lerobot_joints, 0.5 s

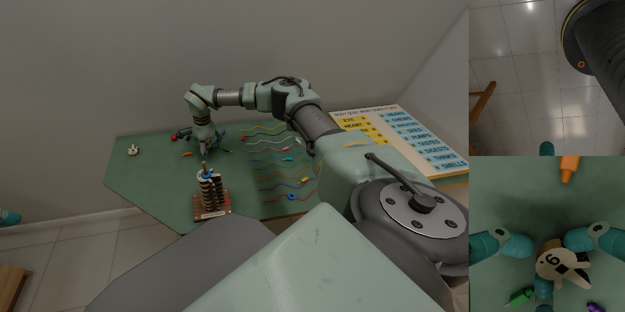R joints 77 34 -92 74 -125 92 -129, 580 -242 15, 0 0 -100, 79 -61 0, 34, tips 0 -22 133, 24 11 135, -24 11 135. L joints 125 54 -94 126 -101 120 -58, 349 241 339, 0 0 -100, 0 -100 0, 142, tips 0 82 147, 71 -41 147, -71 -41 147. Torso joints 328. Base. Head -34 50. Camera 90 -43 597, 52 -36 -77, -56 -83 0
{"right_j1.pos": 76.9, "right_j2.pos": 34.2, "right_j3.pos": -92.3, "right_j4.pos": 73.8, "right_j5.pos": -125.4, "right_j6.pos": 92.2, "right_j7.pos": -129.1, "right_grip.pos": 24, "right_thumb_x.pos": 0.0, "right_thumb_y.pos": -22.0, "right_thumb_z.pos": 132.9, "right_index_x.pos": 24.0, "right_index_y.pos": 11.0, "right_index_z.pos": 134.8, "right_middle_x.pos": -24.0, "right_middle_y.pos": 10.7, "right_middle_z.pos": 134.9, "left_j1.pos": 124.8, "left_j2.pos": 54.0, "left_j3.pos": -94.2, "left_j4.pos": 125.7, "left_j5.pos": -100.6, "left_j6.pos": 120.3, "left_j7.pos": -58.1, "left_grip.pos": 100, "left_thumb_x.pos": 0.0, "left_thumb_y.pos": 82.0, "left_thumb_z.pos": 146.6, "left_index_x.pos": 71.1, "left_index_y.pos": -41.0, "left_index_z.pos": 146.5, "left_middle_x.pos": -71.1, "left_middle_y.pos": -41.0, "left_middle_z.pos": 146.5, "t1.pos": 327.6, "forward.pos": 0.0, "left.pos": 0.0, "turn_left.pos": 0.0, "pan.pos": -34.3, "tilt.pos": 50.2}

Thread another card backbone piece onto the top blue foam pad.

{"right_j1.pos": 87.3, "right_j2.pos": 39.7, "right_j3.pos": -89.8, "right_j4.pos": 94.0, "right_j5.pos": -126.2, "right_j6.pos": 106.8, "right_j7.pos": -101.1, "right_grip.pos": 13, "right_thumb_x.pos": 0.0, "right_thumb_y.pos": -22.3, "right_thumb_z.pos": 132.6, "right_index_x.pos": 3.5, "right_index_y.pos": 9.0, "right_index_z.pos": 124.2, "right_middle_x.pos": -2.4, "right_middle_y.pos": 8.9, "right_middle_z.pos": 123.3, "left_j1.pos": 124.8, "left_j2.pos": 54.0, "left_j3.pos": -94.2, "left_j4.pos": 125.7, "left_j5.pos": -100.6, "left_j6.pos": 120.3, "left_j7.pos": -58.1, "left_grip.pos": 100, "left_thumb_x.pos": 0.0, "left_thumb_y.pos": 82.0, "left_thumb_z.pos": 146.6, "left_index_x.pos": 71.1, "left_index_y.pos": -41.0, "left_index_z.pos": 146.5, "left_middle_x.pos": -71.1, "left_middle_y.pos": -41.0, "left_middle_z.pos": 146.5, "t1.pos": 327.7, "forward.pos": 0.1, "left.pos": 0.1, "turn_left.pos": 0.0, "pan.pos": -34.3, "tilt.pos": 50.2}
